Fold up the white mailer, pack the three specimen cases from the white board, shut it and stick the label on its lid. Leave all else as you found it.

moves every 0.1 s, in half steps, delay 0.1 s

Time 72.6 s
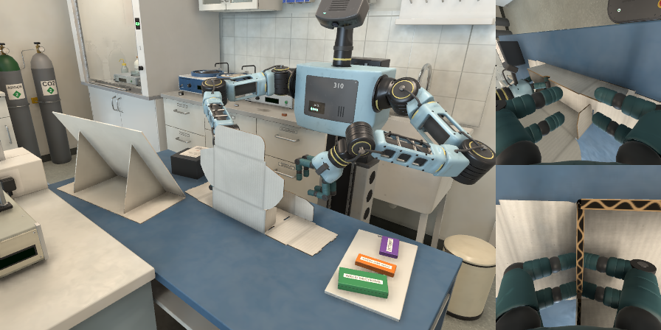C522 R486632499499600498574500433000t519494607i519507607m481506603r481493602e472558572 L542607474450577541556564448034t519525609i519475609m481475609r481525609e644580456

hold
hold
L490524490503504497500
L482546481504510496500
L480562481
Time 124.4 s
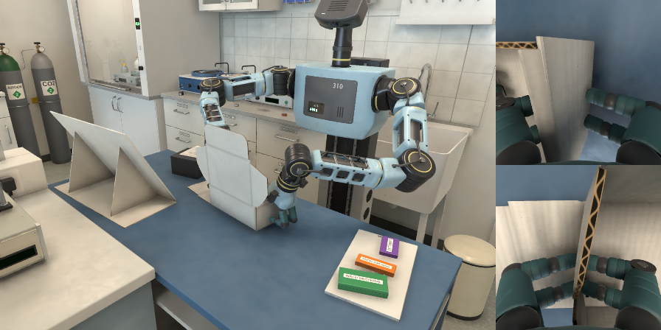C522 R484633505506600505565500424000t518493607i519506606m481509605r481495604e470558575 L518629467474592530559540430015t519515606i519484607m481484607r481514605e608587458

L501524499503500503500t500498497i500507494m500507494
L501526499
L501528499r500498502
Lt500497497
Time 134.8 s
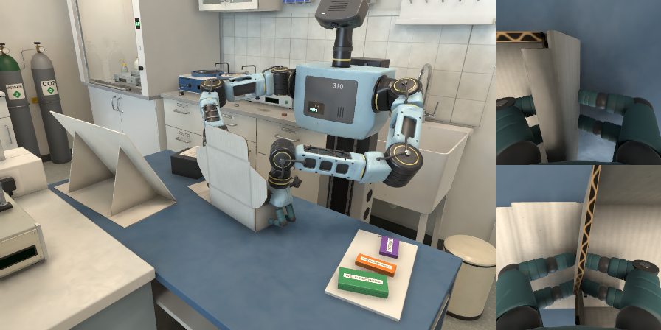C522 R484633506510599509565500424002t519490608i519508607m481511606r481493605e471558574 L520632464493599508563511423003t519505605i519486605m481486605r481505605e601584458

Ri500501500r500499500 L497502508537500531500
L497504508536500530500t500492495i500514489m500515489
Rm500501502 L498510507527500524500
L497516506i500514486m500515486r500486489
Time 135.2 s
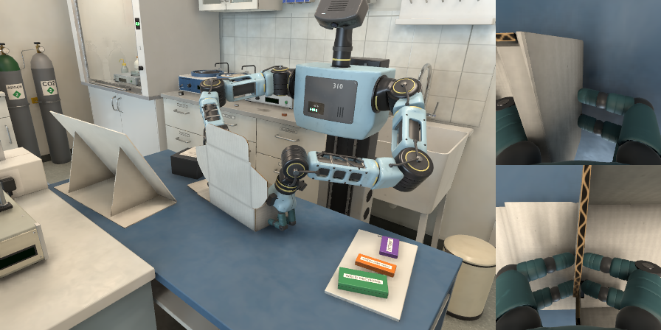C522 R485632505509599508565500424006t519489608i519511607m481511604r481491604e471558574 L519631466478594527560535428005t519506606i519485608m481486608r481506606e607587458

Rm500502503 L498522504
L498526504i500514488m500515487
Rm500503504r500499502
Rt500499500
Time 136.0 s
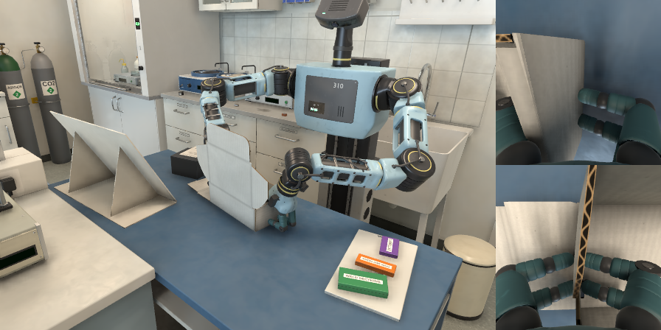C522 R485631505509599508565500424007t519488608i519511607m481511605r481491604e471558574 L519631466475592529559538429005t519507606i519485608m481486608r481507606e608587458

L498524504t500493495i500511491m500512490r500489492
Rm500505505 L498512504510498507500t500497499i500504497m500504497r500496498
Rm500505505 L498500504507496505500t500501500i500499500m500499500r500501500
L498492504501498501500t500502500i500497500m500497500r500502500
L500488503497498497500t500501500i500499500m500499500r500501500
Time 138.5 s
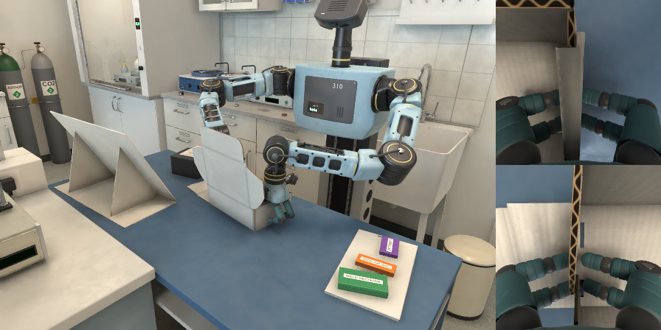C522 R484632505510599508565500424007t519488608i519511607m481513607r481490605e471558574 L519631465499600501565502424005t519508606i519487607m481487608r481508607e596582459

Rm500500499 L501518501499500499500
L501518501t500498499
Rm500498500 L501520501
Rm500498500 L503520503
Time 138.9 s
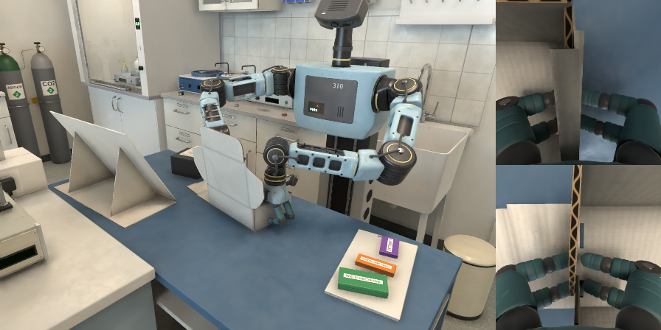C522 R485633505510599508565500424007t519488608i519511607m481513606r481490605e471558574 L519632465498600501565502424005t519507604i519487608m481486608r481507605e596582459

L501520504
Lm500504499r500497500
Lt500500502i500505497m500506496r500499502
hold
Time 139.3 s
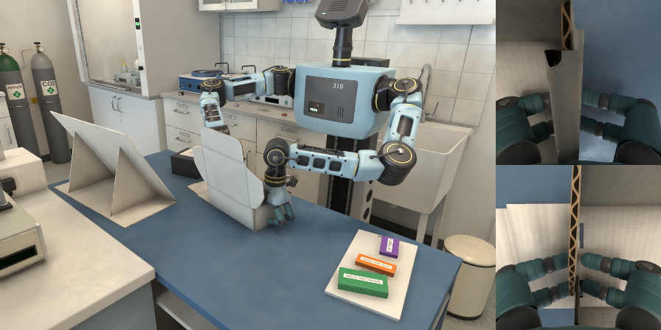C522 R485633505510599509565500424007t519488608i519511607m481511606r481490605e471558574 L519633465498600501565502424005t519507604i519486608m481486608r481506603e596583459

hold
Li500503499m500504499r500497501
Rt500499500i500502501m500501501r500498502 L501514501
Lt500498499r500496499
Rm500501501r500498502
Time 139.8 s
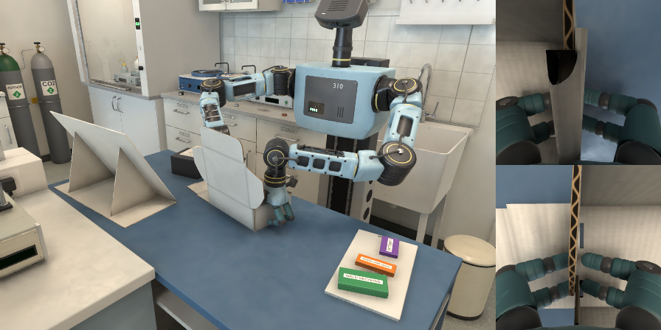C522 R485633505510599509565500424008t519487608i519511607m481511607r481489606e471558574 L519633465498600501565502424005t519508606i519487606m481487607r481507605e596583459

Rt500500501m500501502r500498502
Ri500501501
hold
Rm500502501
R500498500499500501500t500499500i500501500
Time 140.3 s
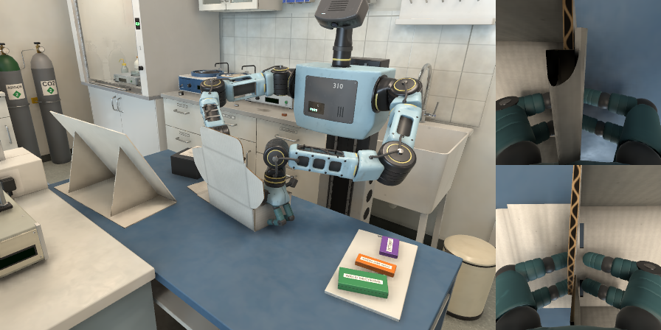C522 R485632505510599508565500424010t519487609i519513608m481512607r481488607e471558574 L519633465498600501565502424005t519508606i519487606m481487607r481507605e596583459

R501492501494500508500m500503502r500499501
R501486501490500512500 Lt500498499i500502500m500503500r500495498
R500480503487500515500m500501501 Lt500499500i500504498m500505498r500497500
R500480503488500514500
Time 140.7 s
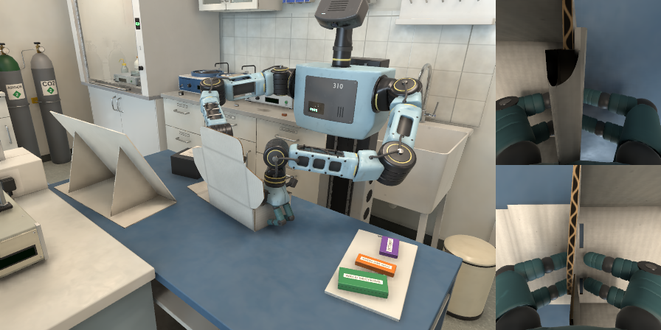C522 R485631505505600505565500424011t519486609i519514608m481514609r481487608e470558575 L519633465498600501565502424005t519508606i519487607m481487607r481507604e596583459

R500486503491500511500r500499501
Ri500501501
hold
Rt500505500i500496500m500495500r500505500
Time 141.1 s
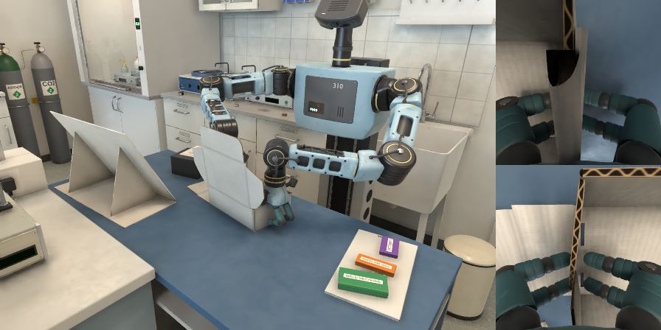C522 R485629506500600500565500424012t519486609i519514608m481514609r481487609e470556578 L519633465498600501565502424005t519508606i519487606m481487607r481507605e596583459

Ri500495500r500505500
Rt500505500i500495500m500495500r500505500
Rt500505500i500495500m500495500r500505500
Rt500505500i500495500m500495500r500505500
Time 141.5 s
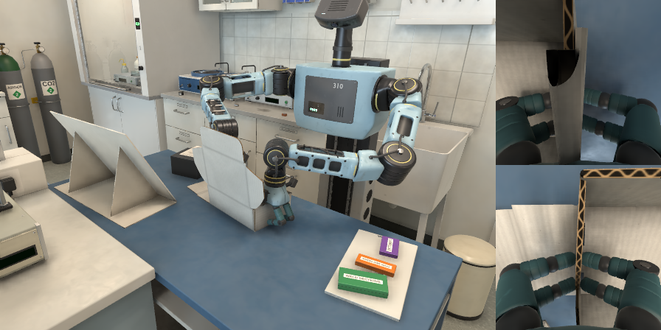C522 R484629506499600500565500424002t519491609i519509609m481509609r481491609e469556578 L519633465498600501565502424005t519508606i519487606m481487607r481507605e596583459

Rt500500499i500499499m500499499r500501499
Rt500502497i500495496m500495496r500505496
Rt500505495i500491492m500491492r500509492
R500502500t500507494i500489491m500489491r500511491
R500508500
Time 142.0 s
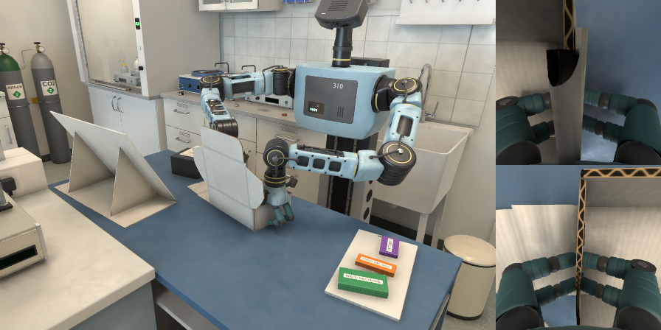C522 R484629506500600500565500424000t519493608i519507608m481507609r481493609e469556578 L519633465498600501565502424005t519508606i519487606m481487607r481507605e596583459

R500516500t500506496i500491493
R500522500
R500526500m500491493
R500526500r500509494
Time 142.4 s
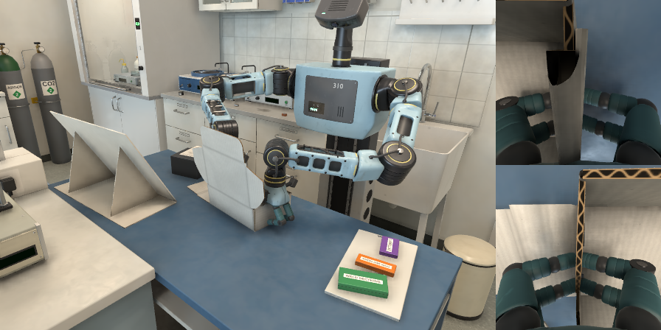C522 R484630505499600500565500424000t519493607i519507607m481507607r481494608e470556578 L519633465498600501565502424005t519508606i519487606m481487607r481507605e596583459

R500526500
hold
hold
hold
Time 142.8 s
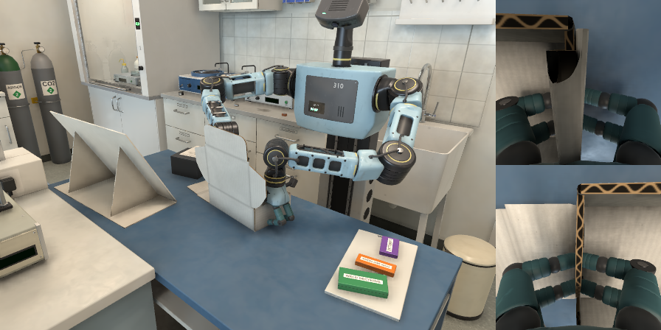C522 R485631505499600499565500424000t519493607i519506607m481506606r481494606e470557578 L519633465498600501565502424005t519508606i519487606m481487607r481507605e596583459

hold
hold
L500504503508502506500
R500516503 L498498504518504513500
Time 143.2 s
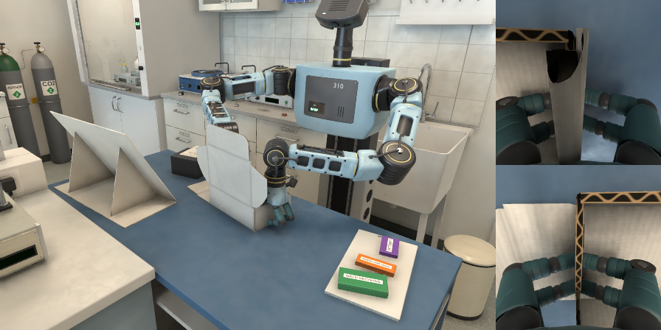C522 R485631505499600499565500424000t519493607i519506607m481506606r481494606e470557578 L519633465498600501565502424005t519508606i519487606m481487607r481507605e596583459

L497498506528504521500t500498499m500505497r500496499
L498498504530502524500
L498504504523502519500
L498508504i500505497
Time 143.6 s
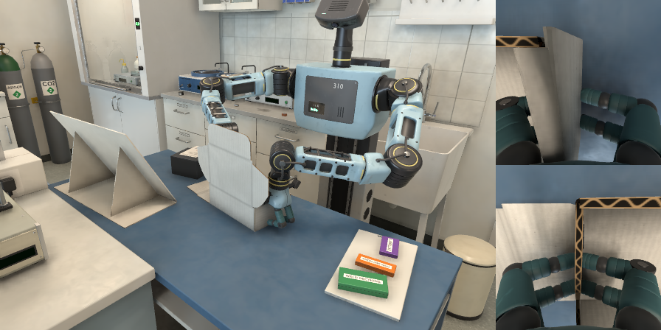C522 R485632505499600500565500424000t519493607i519506607m481506606r481494606e470557578 L519633465489599512563516424005t519508606i519487607m481487607r481508605e601585458

L498514504m500506496
L498518504
L498518504
Lt500498500
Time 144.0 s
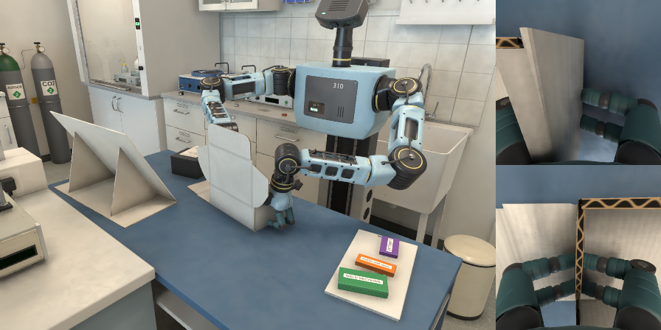C522 R485632505499600500565500424000t519493607i519506607m481507606r481494606e470557578 L518633466485597517562522425005t519508606i519487607m481488607r481508604e603586458

hold
hold
L498520504i500506496m500506496r500495500
L498522504t500497500
L498526504
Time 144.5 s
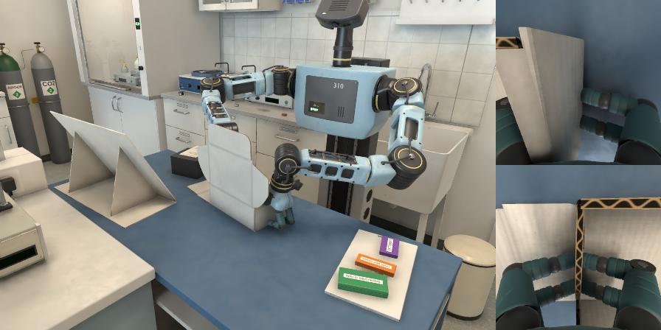C522 R485632505499600500565500424000t519493607i519506607m481507606r481494606e470557578 L518633466485598517562522425005t519508606i519488607m481488607r481508604e602586458

L498528504t500497499r500494499
L498530504
L497532506
L497534506
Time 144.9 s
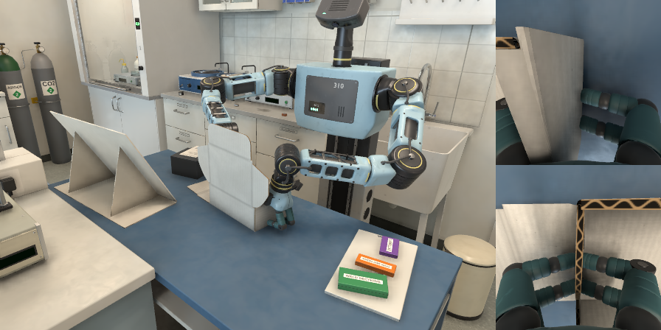C522 R485632505499600500565500424000t519493607i519506607m481507606r481494606e470557577 L518633466485598516562522425004t519508605i519488607m481488607r481508603e602586458

L497536506
hold
hold
L497528506t500498500i500504497m500504497r500496500
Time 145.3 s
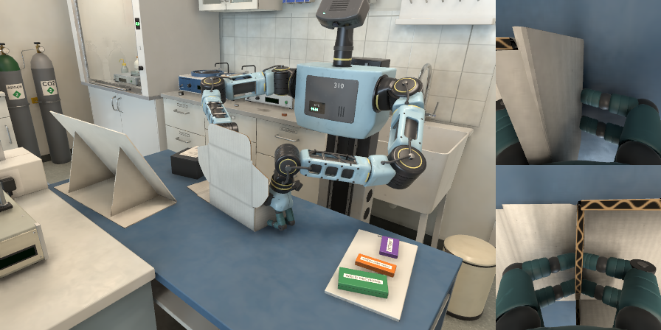C522 R485632505499600500565500424000t519493607i519506607m481507606r481494606e470557577 L518633466485598516563522425004t519508605i519488606m481488607r481508603e602586459

L497524506506500503500t500499500i500501499m500501499r500499500
L497518506t500501500i500499500m500499500r500501500
L497512506507500505500t500502500i500498501m500498501r500502501
L498504504t500501500
L500502503
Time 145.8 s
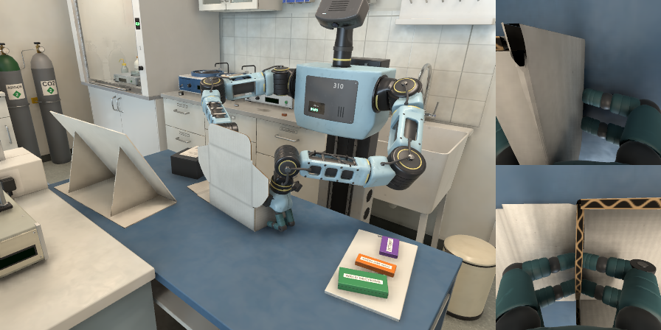C522 R485632505499600500565500424000t519493607i519506607m481507606r481494606e470557578 L518634466485597517562523425006t519510605i519488606m481488606r481510602e602586459

L500500503
L501500501t500499499r500499500
L501498501
hold
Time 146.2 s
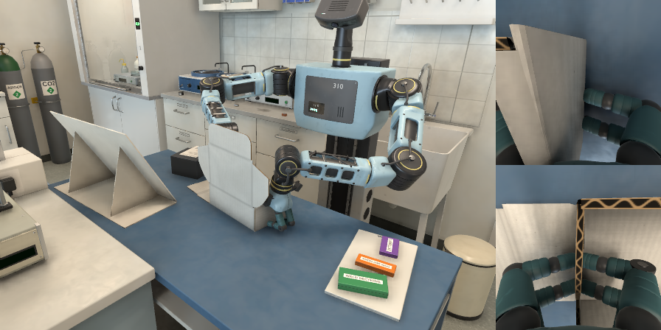C522 R485632505499600500565500424000t519493607i519506607m481507606r481494606e470557578 L518634466484597518562524425010t519512606i519486607m481486607r481511603e603586459

L501496501t500498498r500498500
Li500500499m500500499
L500494500t500497498
Li500501499
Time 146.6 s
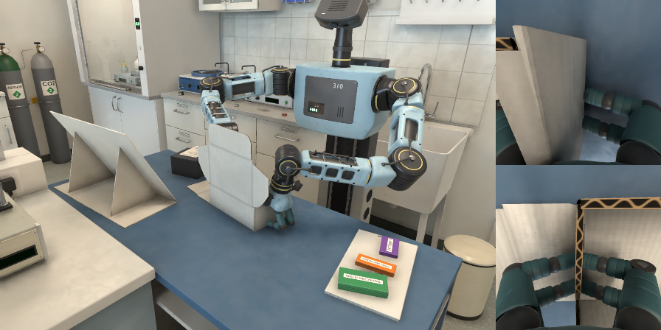C522 R485632505499600500565500424000t519493607i519506607m481507606r481494606e470557578 L518633467484597518562524426011t519512606i519485607m481485608r481511603e603586459

L500494500m500501499r500497500
hold
L500494500t500497497i500502499m500502499
Lt500496497r500497499
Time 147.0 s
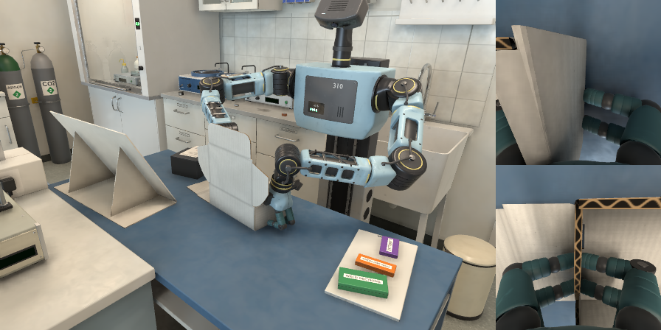C522 R484632505499600500565500424000t519493607i519506607m481507606r481494606e470557578 L518633467484597518562524426011t519511606i519485607m481485607r481511604e603586458

hold
Li500502499m500502499
hold
Li500502499m500502499
Lr500496499
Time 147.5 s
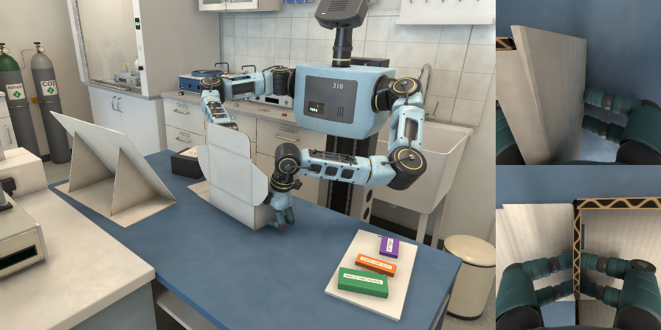C522 R485632505499600500565500424000t519493607i519506607m481507606r481494606e470557578 L518633466484597517562523425010t519511606i519485607m481485607r481511604e603586458

Lt500496496r500496498
Li500502499
L501504499501500499500t500495496m500502499
L501508499499500499500
L501512499r500496498
L500514500t500496496r500496498
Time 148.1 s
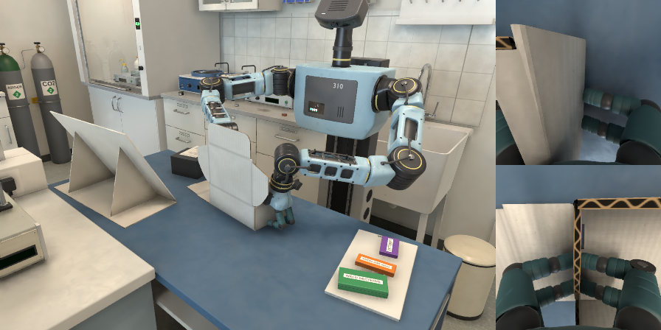C522 R485632505499600500565500424000t519493607i519506607m481507606r481494606e470557578 L518633466485598516563522425008t519510605i519486607m481486607r481510603e602586458

L501512501i500501499
L500512503t500497496r500497498
Lr500498498
Lt500499501i500503500m500503500r500500504
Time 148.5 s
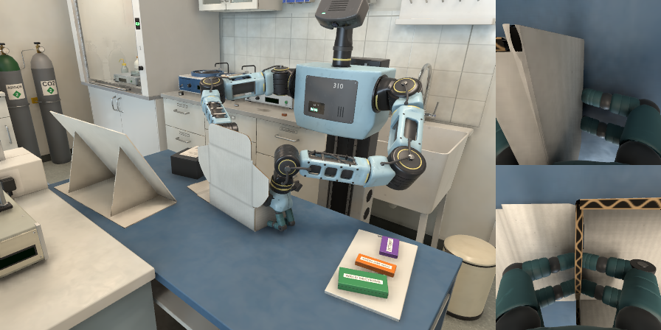C522 R485632505499600500565500424000t519493607i519506607m481507606r481494606e470557578 L518634466485598516563522425007t519510605i519487606m481487606r481509602e602586459

Lt500497499i500508496m500508496r500495500
Lt500494497i500512493m500512492r500491497
L500510500501502499500r500491495
L500512500m500510493e500496497
L500514500
L501516501i500510494
L501516501503500500500r500490495
